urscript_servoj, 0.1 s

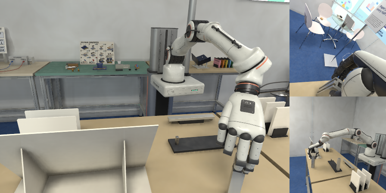R joints 7 57 49 -42 53 34, 893 -155 138, -1 -1 -100, 77 -64 0, 29, tips 21 37 177, 35 87 179, 9 88 179, -14 57 94, -30 55 85. Torso joints 573. Base. Camera 1234 -553 502, -89 27 -36, 27 96 3
servoj([0.1164, 0.9863, 0.8635, -0.7355, 0.9273, 0.5902])
rq_move(202)
set_thumb([0.021, 0.037, 0.177])
set_index([0.035, 0.087, 0.179])
set_middle([0.009, 0.088, 0.179])
set_ring([-0.014, 0.057, 0.094])
set_little([-0.030, 0.055, 0.085])
set_torso([0.573])
set_base([0.000, 0.000, 0.0000])

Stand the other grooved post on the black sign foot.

rq_move(234)
set_thumb([0.025, 0.074, 0.164])
set_index([0.031, 0.070, 0.172])
set_middle([0.008, 0.070, 0.171])
set_ring([-0.014, 0.057, 0.090])
set_little([-0.029, 0.055, 0.081])
